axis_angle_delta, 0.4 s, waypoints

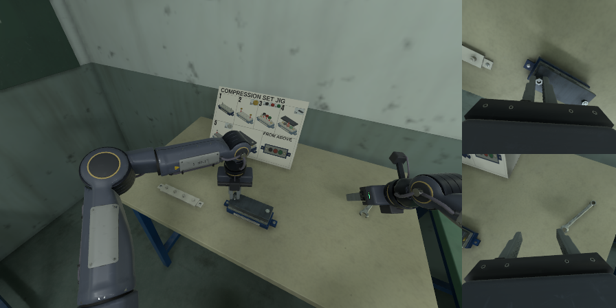R 444 -376 155, 56 5 -83, 9 -100 0, 68. L 497 11 73, 0 0 -100, 1 -100 0, 13. Base. Camera 57 3 645, 76 4 -65, 5 -100 0

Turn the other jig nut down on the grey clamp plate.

right position: 0.0 0.0 0.0
left position: 0.0 0.0 -0.1; rotation: -0.01 0.00 -1.00 55.1; gripper: 1.0
